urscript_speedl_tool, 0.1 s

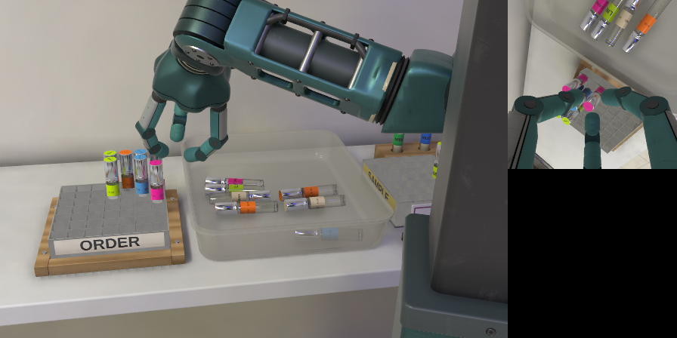R -96 308 722, -24 91 34, 6 36 -93, 24, tips 0 -21 152, 18 10 152, -18 10 152. Base. Camera 427, 0 43 90, 100 -1 0

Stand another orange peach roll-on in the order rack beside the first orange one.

speedl(in_tool([0.099, -0.002, 0.014, -0.36, 0.34, -0.41]), a=5)
rq_move(212)
set_thumb([0.000, 0.000, 0.000])
set_index([0.000, 0.000, 0.000])
set_middle([0.000, 0.000, 0.000])
set_base([0.000, 0.000, 0.00])
